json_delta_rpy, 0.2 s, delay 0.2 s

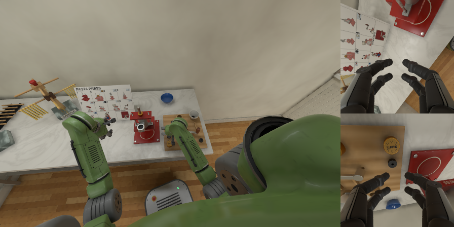R 452 -142 123, 42 6 -91, 22 96 17, 32, tips 19 -24 147, 18 24 146, -18 24 146, -18 -24 146. L 522 213 261, 45 2 -89, -89 -10 -45, 21, tips 18 19 147, 18 -18 146, -18 -18 146, -18 18 146. Base. Camera 101 -25 839, 56 -20 -81, -34 -94 0

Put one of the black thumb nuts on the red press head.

{"right": {"position": {"x": 0.2, "y": 0.1, "z": -0.5}}, "left": {"grip": 0.17}}
